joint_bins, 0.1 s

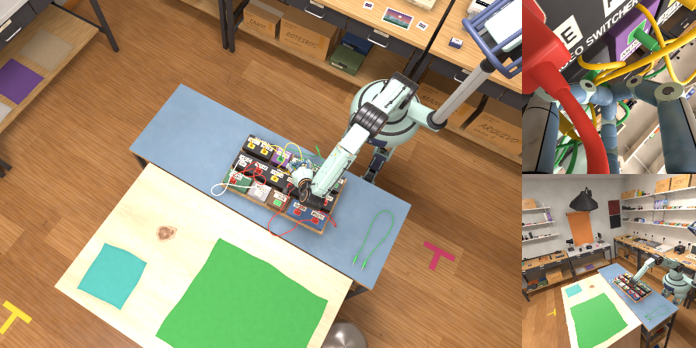R joints 8 45 79 -37 90 144, 409 -220 79, -63 -53 -57, -41 -39 82, 0, tips 0 -4 131, 8 5 135, -8 4 136. Torso joints 256. Base. Camera 1089 -24 1626, -34 -18 -92, -51 86 2

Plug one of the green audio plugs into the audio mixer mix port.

128 127 128 128 128 128 51 128 128 128 128 128 128 128 128 128 128 128 128 128
